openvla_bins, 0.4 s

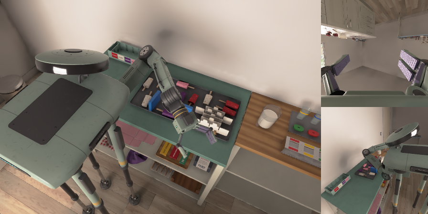R 154 164 866, 45 84 -29, 88 -36 30, 120. Base. Camera 1124, 2 -61 -79

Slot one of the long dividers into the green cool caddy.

135 118 151 146 116 129 170 128 128 128
